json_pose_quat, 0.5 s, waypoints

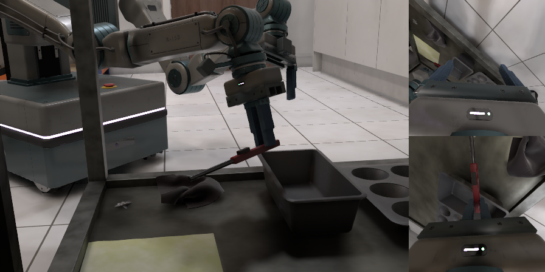R 860 -134 123, 32 -8 -94, -91 23 -33, 13. L 724 113 167, 29 -43 -86, 24 90 -37, 110. Camera 1285 -788 354, -63 73 -27, 76 65 -3
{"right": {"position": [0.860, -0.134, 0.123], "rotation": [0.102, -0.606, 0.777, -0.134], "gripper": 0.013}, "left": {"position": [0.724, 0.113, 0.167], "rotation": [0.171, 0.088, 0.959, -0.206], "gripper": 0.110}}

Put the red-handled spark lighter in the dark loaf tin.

{"right": {"position": [0.879, -0.072, 0.130], "rotation": [0.196, -0.760, 0.605, -0.132], "gripper": 0.010}}
